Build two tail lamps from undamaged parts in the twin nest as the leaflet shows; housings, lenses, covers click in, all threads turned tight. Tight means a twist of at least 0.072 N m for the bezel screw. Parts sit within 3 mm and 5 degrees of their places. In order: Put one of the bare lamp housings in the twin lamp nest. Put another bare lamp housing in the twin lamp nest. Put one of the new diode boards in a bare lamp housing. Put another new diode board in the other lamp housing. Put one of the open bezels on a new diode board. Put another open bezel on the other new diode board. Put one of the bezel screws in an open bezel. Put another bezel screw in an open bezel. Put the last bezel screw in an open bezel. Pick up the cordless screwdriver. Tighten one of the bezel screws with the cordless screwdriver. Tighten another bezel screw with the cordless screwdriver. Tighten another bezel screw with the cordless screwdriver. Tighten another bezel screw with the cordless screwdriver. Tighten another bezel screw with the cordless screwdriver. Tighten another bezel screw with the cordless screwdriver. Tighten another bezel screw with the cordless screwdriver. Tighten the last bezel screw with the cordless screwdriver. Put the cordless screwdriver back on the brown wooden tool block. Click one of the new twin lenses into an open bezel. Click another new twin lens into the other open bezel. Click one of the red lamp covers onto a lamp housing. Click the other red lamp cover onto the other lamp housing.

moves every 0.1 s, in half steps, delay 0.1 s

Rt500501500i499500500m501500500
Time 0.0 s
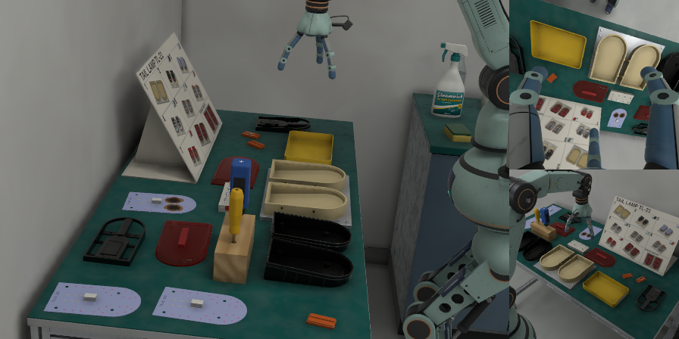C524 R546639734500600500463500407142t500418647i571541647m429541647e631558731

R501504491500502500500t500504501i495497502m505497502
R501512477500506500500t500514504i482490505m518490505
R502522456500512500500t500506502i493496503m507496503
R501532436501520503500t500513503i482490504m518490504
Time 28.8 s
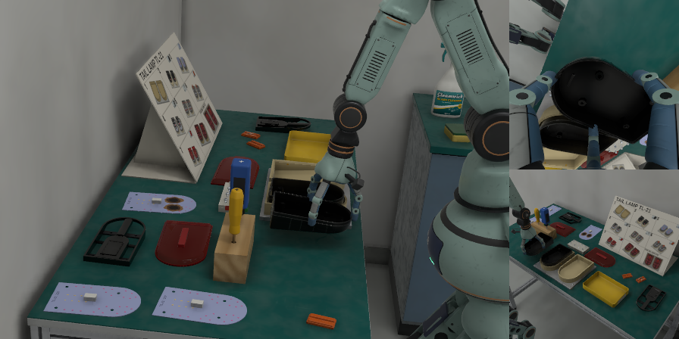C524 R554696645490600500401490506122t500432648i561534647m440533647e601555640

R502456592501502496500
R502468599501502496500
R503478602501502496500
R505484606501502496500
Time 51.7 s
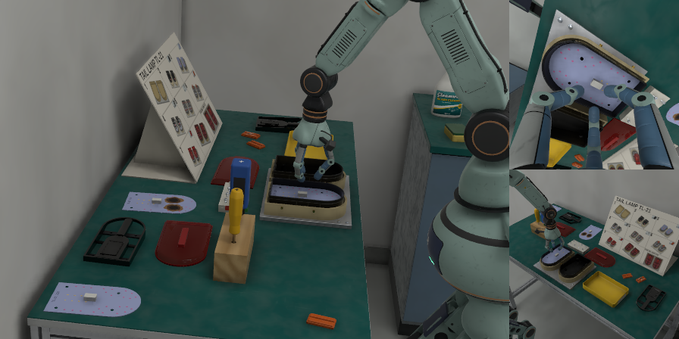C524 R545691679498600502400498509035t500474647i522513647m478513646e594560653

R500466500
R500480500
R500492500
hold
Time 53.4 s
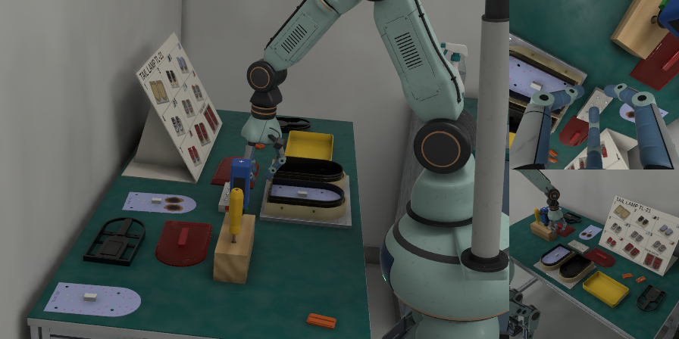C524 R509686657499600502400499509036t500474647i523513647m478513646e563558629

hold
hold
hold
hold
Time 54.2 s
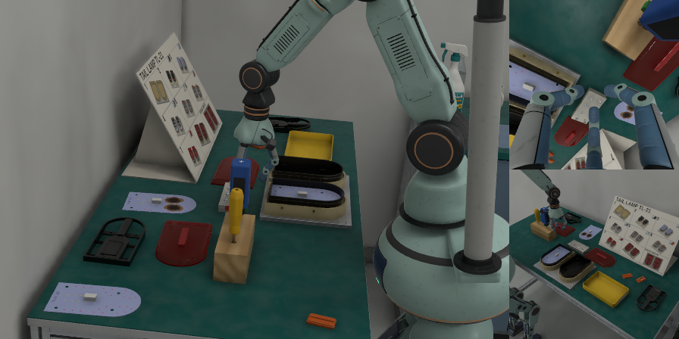C524 R508686656498600502400498509036t500474647i523513647m478513646e561558628

R498486499
R493472496
R475458486
R453452474
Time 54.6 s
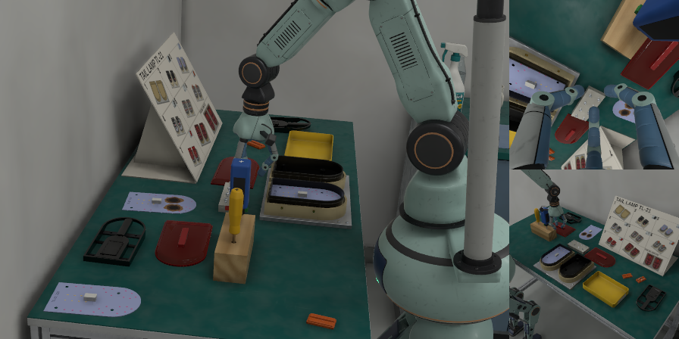C524 R506680655498600502400498509036t500474647i523513647m478513646e563557626

R427470462
R412496452
R407514442499498502500
R413522436498498503500
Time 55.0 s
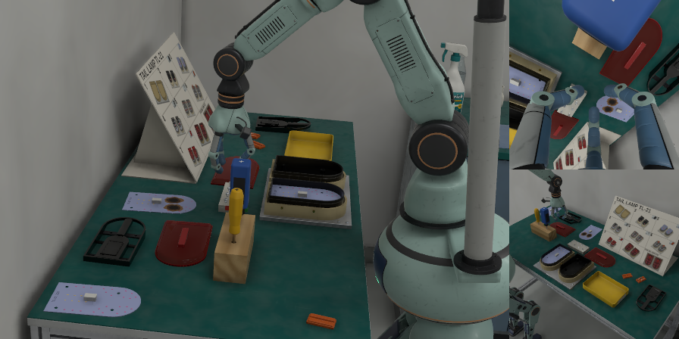C524 R488678645499600502400498509036t500474647i523513647m478513646e555561624

R421526427
R426528423
R429528418498498503500
R434530419
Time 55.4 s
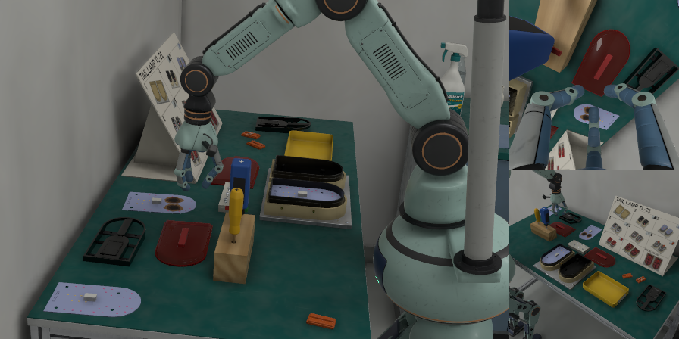C524 R472683628498600501400498508036t500474647i523513647m478513646e543569619

R436530415498500503500
R437530413498500503500
R438530412
R439532410498498503500
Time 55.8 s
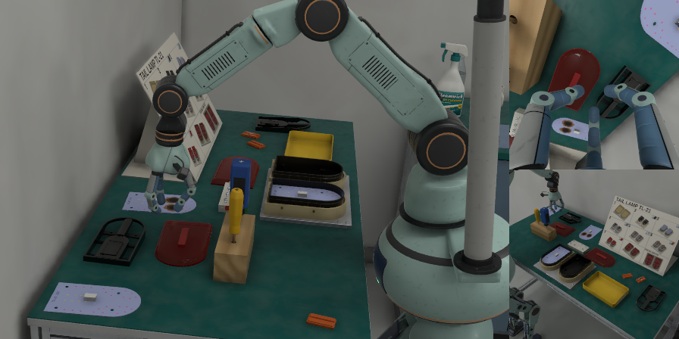C524 R458690609497600500400497508036t500474647i523513647m478513646e533579611

R441530411
R442530410
R442532410498498503500
R441532411
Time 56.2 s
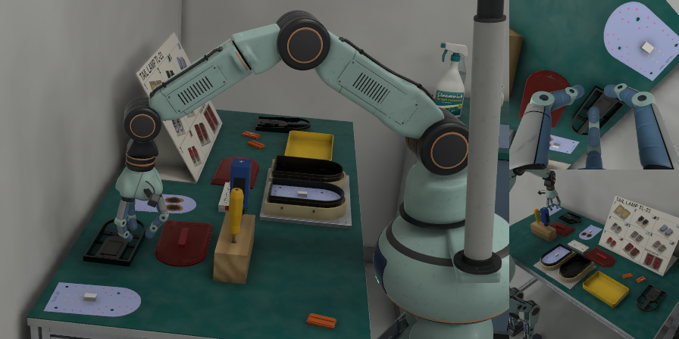C524 R445696589496600500400496507036t500474647i523513647m478513646e524593602

R442532414
R445532416498500503500
R453532426
R462532444
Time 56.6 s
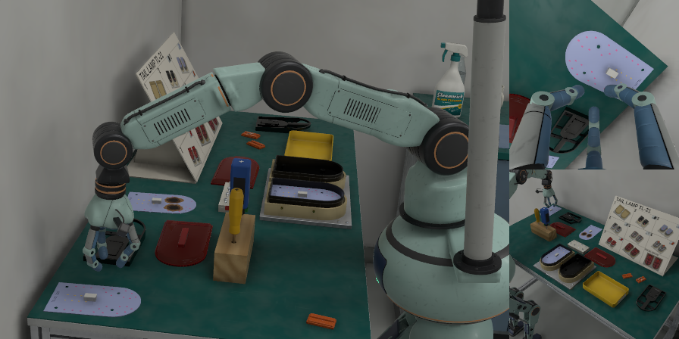C524 R433703572495600499400495507036t500474647i523513647m478513646e517612592

R477528466
R488520485
R496510495
R499506497499498502500
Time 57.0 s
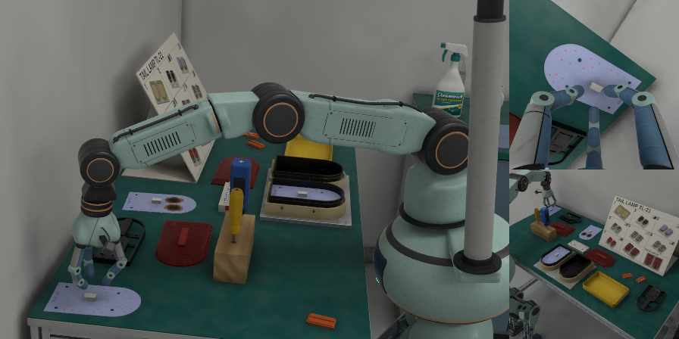C524 R430708567494600499400495507036t500474647i523513647m478513646e515622589

hold
hold
hold
R499510502
R497520501
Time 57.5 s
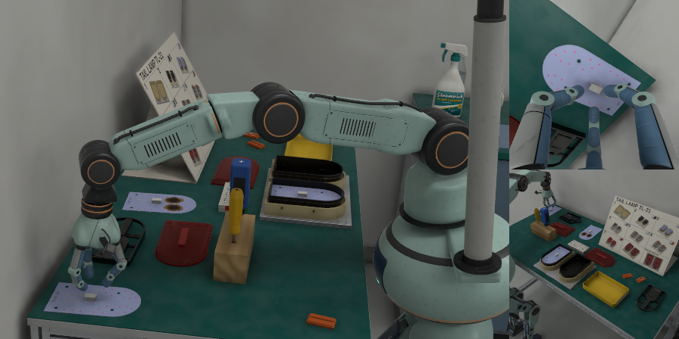C524 R430708567494600498400494506036t500474647i523513647m478513646e515622589

R497532501
R497536501
R497532501
R498520499
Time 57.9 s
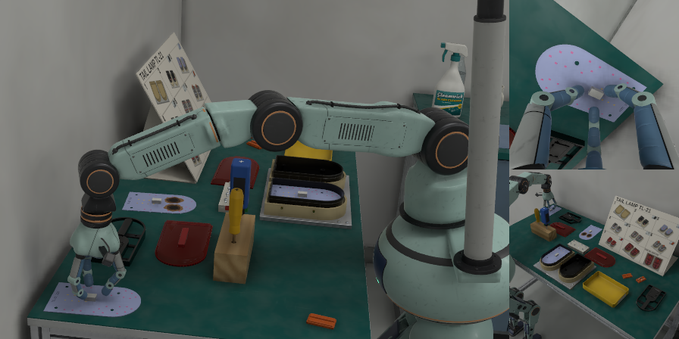C524 R430715567494600498400494506036t500474647i523513647m478513646e514628589

hold
hold
hold
Rt500504500i495497500m504498500
hold
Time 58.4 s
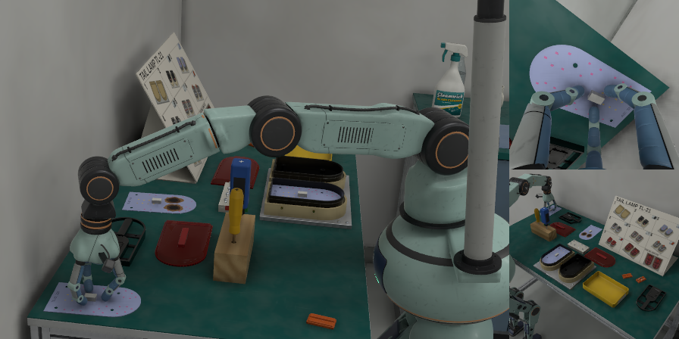C524 R430717567494600498400494506034t500475646i522513647m478513646e514629589

Rt500504500
R497502501t500504500i495497499m504498500
Rt500504500i495497499m504498500
Rt500504500i496497500m504498500
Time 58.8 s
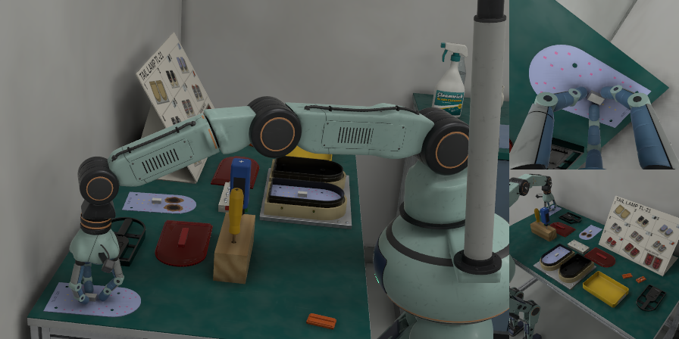C524 R429717567494600498400494506022t500481646i516509646m483510646e514629589

Rt500504500i496498500m504498500
Rt500504500i496498500m504498500
Rt500504501i500501500m504497500
Rt500499500i499500499m501499499
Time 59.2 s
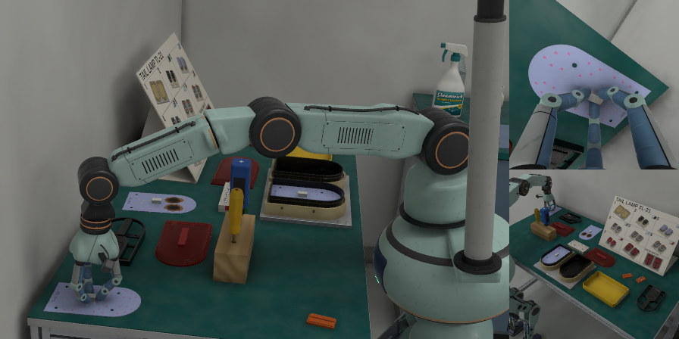C524 R429717567494600498400494506016t500485647i514508647m486508647e514629589

R500502500t500504498i492496496m507496496
Rt500508495i486492492m512493492
Ri487493493m511494494
Ri489494494
R500492500m510496495
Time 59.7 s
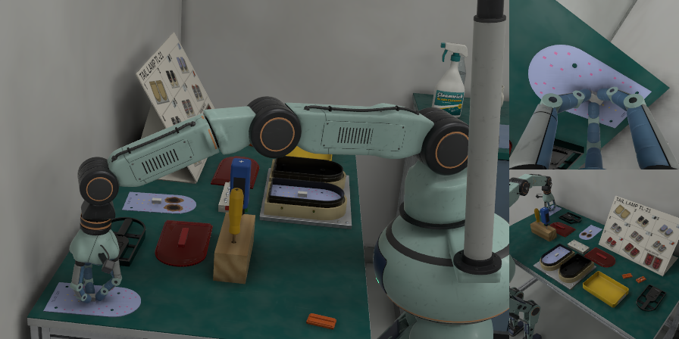C524 R429717567494600498400494506012t500486645i512507646m487507646e514629589

R500480500
R502460511t500506497
R511442531
R520436556
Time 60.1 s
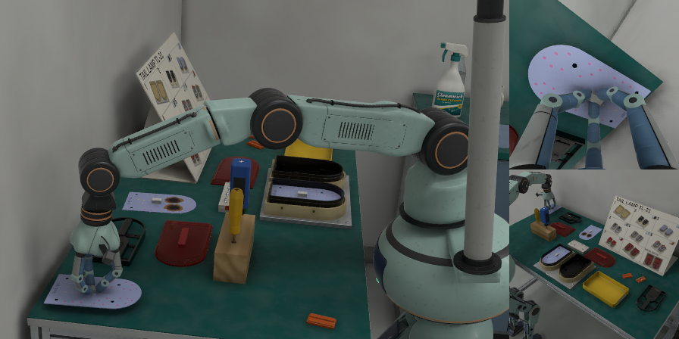C524 R430709569493600498400494506012t500486645i513506646m487507646e515620591

R528442581500502500500t500507497i488494494m511496495
R533456596t500508496i487493493m513495494
R535468600t500510496i485492492m515494493
R536476602t500510495i484492491m515493492
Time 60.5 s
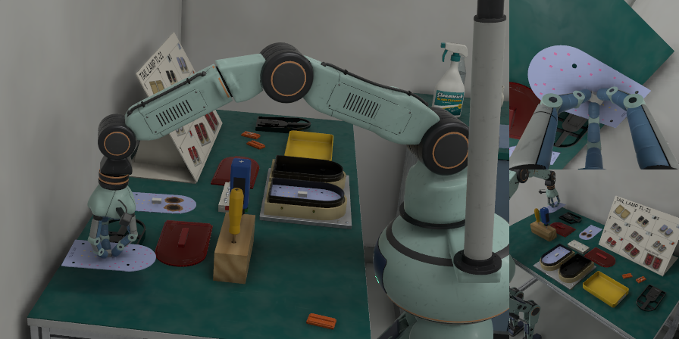C524 R437699589493600498400493506012t500486645i513506646m488507646e520600602

R535480604501502498500
R536484602
R539484602
R543484599t500507496i486495493m513494493
